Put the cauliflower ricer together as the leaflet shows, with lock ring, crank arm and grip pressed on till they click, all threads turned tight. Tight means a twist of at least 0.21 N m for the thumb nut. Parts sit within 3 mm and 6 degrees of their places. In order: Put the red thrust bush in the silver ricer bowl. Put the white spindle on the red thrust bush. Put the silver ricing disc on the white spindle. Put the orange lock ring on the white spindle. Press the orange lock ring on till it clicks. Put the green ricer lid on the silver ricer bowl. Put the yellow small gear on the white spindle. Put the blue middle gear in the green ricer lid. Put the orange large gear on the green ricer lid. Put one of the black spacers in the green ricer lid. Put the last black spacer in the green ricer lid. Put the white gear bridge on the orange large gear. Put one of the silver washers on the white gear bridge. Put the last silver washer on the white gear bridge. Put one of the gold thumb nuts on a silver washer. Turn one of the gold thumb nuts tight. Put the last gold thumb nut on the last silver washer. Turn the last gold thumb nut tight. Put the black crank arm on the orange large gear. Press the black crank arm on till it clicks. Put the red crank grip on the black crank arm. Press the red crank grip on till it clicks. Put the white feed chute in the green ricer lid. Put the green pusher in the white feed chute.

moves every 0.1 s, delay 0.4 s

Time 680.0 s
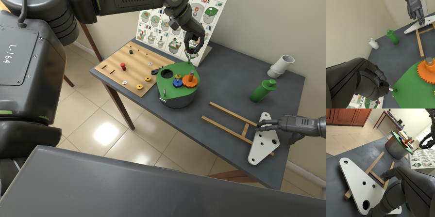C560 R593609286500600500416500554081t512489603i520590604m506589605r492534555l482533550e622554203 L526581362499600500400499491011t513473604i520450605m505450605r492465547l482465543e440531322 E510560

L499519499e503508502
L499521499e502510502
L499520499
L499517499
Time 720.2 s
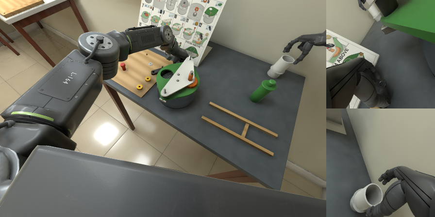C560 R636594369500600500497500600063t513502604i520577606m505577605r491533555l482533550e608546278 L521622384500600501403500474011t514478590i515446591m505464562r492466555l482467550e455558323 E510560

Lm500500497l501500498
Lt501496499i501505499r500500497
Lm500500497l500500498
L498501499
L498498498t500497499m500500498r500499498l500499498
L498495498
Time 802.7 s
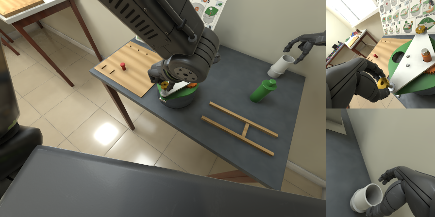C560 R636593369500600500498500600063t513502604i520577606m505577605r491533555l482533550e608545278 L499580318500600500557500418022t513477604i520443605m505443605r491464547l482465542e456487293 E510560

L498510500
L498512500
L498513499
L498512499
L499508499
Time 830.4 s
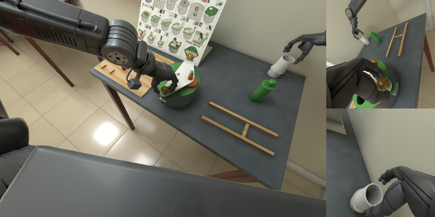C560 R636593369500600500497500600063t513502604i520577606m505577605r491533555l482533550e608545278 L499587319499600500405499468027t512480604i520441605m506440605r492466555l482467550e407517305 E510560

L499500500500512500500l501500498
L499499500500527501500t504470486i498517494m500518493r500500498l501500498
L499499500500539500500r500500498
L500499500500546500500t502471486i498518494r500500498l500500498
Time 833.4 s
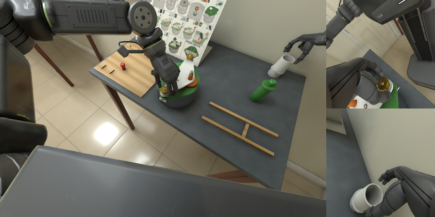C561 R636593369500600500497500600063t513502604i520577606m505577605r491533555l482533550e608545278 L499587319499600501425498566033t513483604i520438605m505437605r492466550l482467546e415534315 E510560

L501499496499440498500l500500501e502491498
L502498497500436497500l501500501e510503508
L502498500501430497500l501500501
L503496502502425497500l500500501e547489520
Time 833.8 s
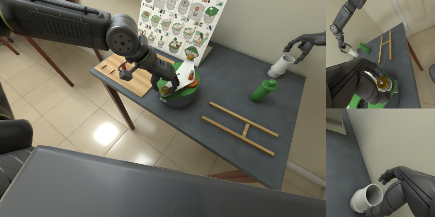C560 R636593369500600500497500600063t513502604i520577606m505577605r491533555l482533550e609545278 L499587319498600501400498495033t513483604i520438605m505438605r491466554l482467547e406523308 E510560

L503496501502422497500l500500501e572463513
L503497501503421498500l500500501e594438498
L501498501503420500500e607427479
L499498502503419501500e607435466
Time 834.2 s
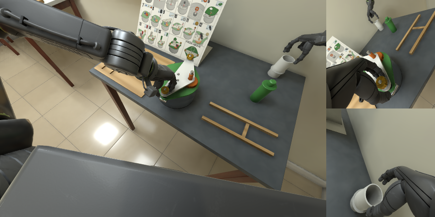C560 R636593369500600500497500600063t513502604i520577606m505577605r491533555l482533550e608545278 L499588318497600498427497432034t512483604i520438605m506437606r491466555l482467548e409520308 E510560

L498497502503418502500l500500501e598452461
L498497501502418501500e581474467
L499498501502419501500e558498487
L499499500501420500500e545508495
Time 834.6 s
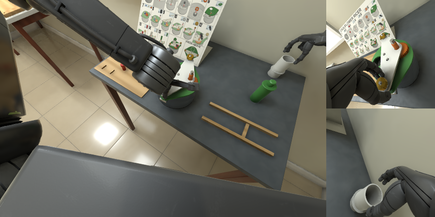C560 R636594369500600500498500600063t513502604i520577606m505577605r491533555l482533550e608545278 L500588318501600498503498400033t512483604i520438605m505438605r491466555l482467549e433505309 E510560

L500499499500437500500e532508498
L501499498500462500500
hold
L499499497500494500500
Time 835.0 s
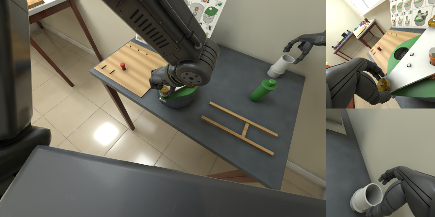C560 R636593369500600500498500600063t513502604i520577606m505577605r491533555l482533550e608545278 L499587320501600500580500440033t512483604i520438605m505438605r491466555l482467550e459493300 E510560

hold
hold
L499500500m500501500
Lt500494500i500506500m500507500
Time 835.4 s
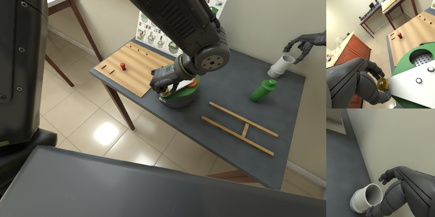C560 R636594369500600500498500600063t513502604i520577606m505577605r491533555l482533550e608545278 L499587319500600501598500479033t512483604i520438605m505438605r491466555l482467550e467495299 E510560

Lt500489500i500511500m500511500
Lt500495499i500502500m500502499
Lt501487496i499504498m499506496r500500498l501500498
Lt503475490i498510496m499512494
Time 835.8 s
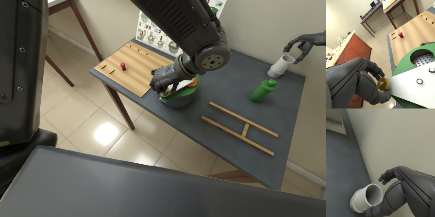C560 R636594369500600500497500600063t513502604i520577606m505577605r491533555l482533550e608545278 L499587319500600501598500480033t512483604i520438605m505438605r491466555l482467550e468495299 E510560

Lt504470487i498514495m499515493r500500497
L498499499500513500500l501500498e493502504
L498499499500531500500t503475490i499514496m500515494r500500498e486500505
L498499499500546500500t502480493i499511497m500512496r500500498l500500498e483493498
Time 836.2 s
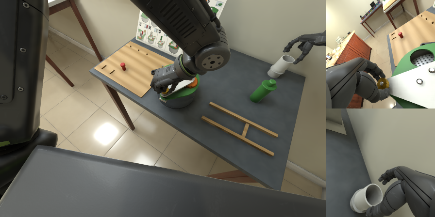C560 R636593369500600500498500600063t513502604i520577606m505577605r491533555l482533550e608545278 L500587319500600501598500480022t513477604i520443605m505442605r491466554l482467549e468495299 E510560

L499499499500554500500t501478492r500500498l500500498
L499499498500558500500t502474490i498512497m500513496r500500498e478486491
L499499498500559500500t502471487i498514496m500515494r500500498l500500498
L499499498500560500500t503469485i498515495r500499498e460497505
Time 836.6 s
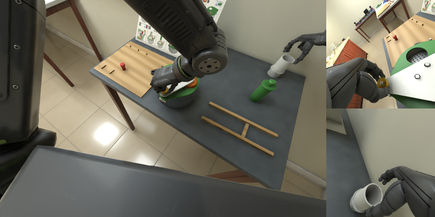C560 R636593369500600500498500600063t513502604i520577606m505577605r491533555l482533550e608545278 L499587319500600500593500462020t513476604i520444604m505443604r492466552l483467547e466495300 E510560

L499499498500560500500t502469486r500499498l500499498e445510517
L498499498500559500500e437518520
L498499499501559500500r500499499
L498499498501559500500
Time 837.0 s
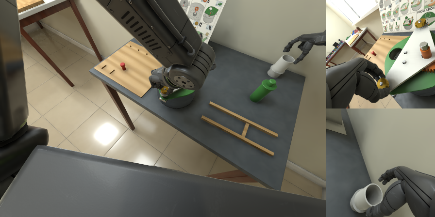C560 R636593369500600500497500600063t513502604i520577606m505577605r491533555l482533550e608545278 L499587319500600500553500415020t513476604i520444605m504444605r492466549l482467545e459491298 E510560

L498499498501559500500e431528508
L498499498500559499500e426543510
L498499499500559499500e429548507
L497499499500559499500e439548503
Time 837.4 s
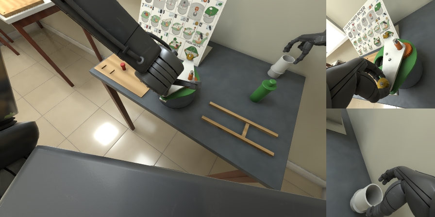C560 R636593369500600500497500600063t513502604i520577606m505577605r491533555l482533550e608545278 L499587319500600500490500400020t513476604i519444605m504444605r492465548l482466543e441495302 E510560

L497499499501560499500e454542501
L497499500501560499500e466541503
L498499500501559498500
L498499500500559498500
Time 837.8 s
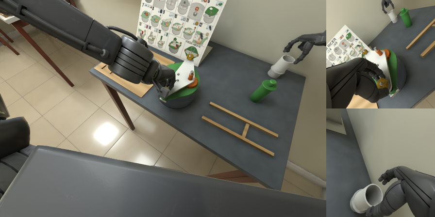C561 R636593369500600500497500600063t513502604i520577606m505577605r491533555l482533550e608545278 L499587318499600499432499427020t512476604i520444605m504443605r492465548l482466543e419505305 E510560

L498499501500559498500
L498499500499560498500
L499499500498561499500e520532522
L499498500498561499500
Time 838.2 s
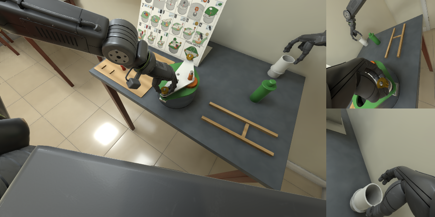C560 R636593369500600500498500600063t513502604i520577606m505577605r491533555l482533550e608545278 L499587319498600501401498483020t512475604i520443605m504443605r492465548l482466543e406518306 E510560

L500498500498560499500t501471486i498517494m500517493r500499499l500499500e540513523
L500498499499548499500
L500498499499530500500
hold
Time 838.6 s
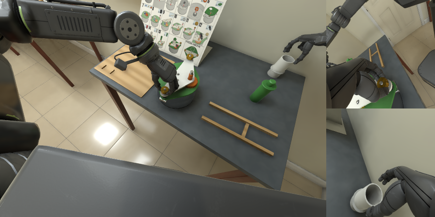C560 R636593369500600500497500600063t513502604i520577606m505577605r491533555l482533550e608545278 L498587319499600502411498546019t513475604i520443605m504442605r492465548l482466543e408531311 E510560

hold
hold
Lt500476489i498514495m501515494
Lt499482493i498510497m501511496
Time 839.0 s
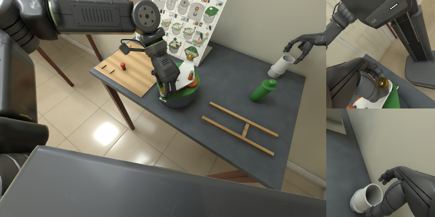C560 R636593369500600500498500600063t513502604i520577606m505577605r491533555l482533550e608545278 L499587319501600501442500582019t513475604i520443605m504443605r492464547l482465543e417534317 E510560

Lt500492498i499505499m500505499
Lt501499500i500499500m499500500
L499498499t501500500i500499500m499499500
L499498499t500500499i500498500m499498500
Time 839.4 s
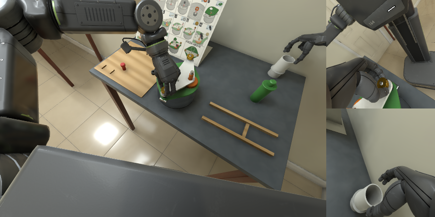C560 R636593369500600500498500600063t513502604i520577606m505577605r491533555l482533550e608545278 L499587319500600500445500583020t512476604i520443605m505443605r492464547l482465543e419534317 E510560

Lt500501500i500498500m500498500
Lt500503500i500496500m500497500
Lt500506500i500496500r500501504l501502502
Lt500505500i500498500m501499499r500501503l500501502
L499500499500484500500r500502506l500501505
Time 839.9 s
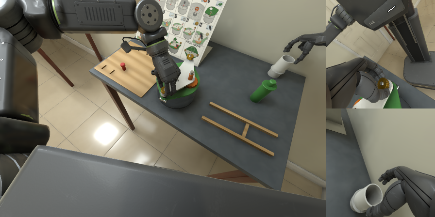C560 R636593369500600500498500600063t513502604i520577606m505577605r491533555l482533550e608545278 L499587319500600500445500583024t513478604i520442605m504441606r492464547l482465543e419534317 E510560

L498501498500461500500m501500500r500500503l500500503e473492486
L498501498500441499500r500500503
L498500497500432499500m500501500r500501503l501501503e465473474
L499498497500444498500t500494501i500506501m500506500r500501503
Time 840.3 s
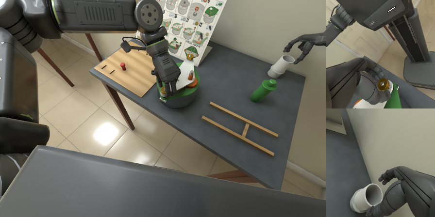C560 R636593369500600500498500600063t513502604i520577606m505577605r491533555l482533550e608545278 L499587319500600500445500583032t512483604i520437605m504438606r492465550l482466544e419534317 E510560

L500498497500465497500t500489501i500511501m500511500
L501498498t500498500i500502500m500501499
Lt501493497i499501498m500504497r500500499l500500499
Lt502481493i498506497m500509495r500500497l500500498
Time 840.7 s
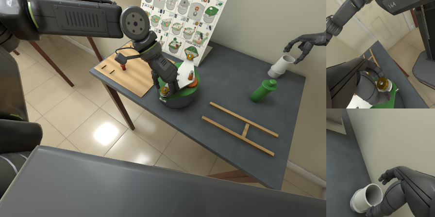C561 R636593369500600500497500600063t513502604i520577606m505577605r491533555l482533550e609545278 L498588319498600501411498545033t512484604i520437605m505438605r492466554l482467548e409530312 E510560

Lt504470487i498513495m500514494
L499499499500511500500t503473488r500500497l501500498
L499499500500526501500t504471487i498517495m499517494l501500498
L499499500500539501500r500500498e516521516
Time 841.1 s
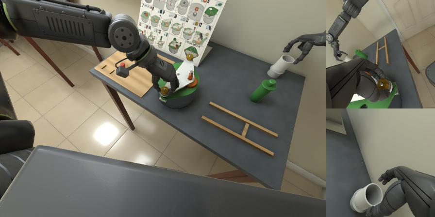C560 R636594369500600500497500600063t513502604i520577606m505577605r491533555l482533550e608545278 L499587319500600501401500516024t512479604i520442605m505441605r492466556l482467550e406525308 E510560

L499499500500546500500t503471487m499517494r500500498l500500498
L499499499500549500500i498517494r500500498l500500498
L499499500499549499500e533513519
L499499499499539499500r500500498l500499498
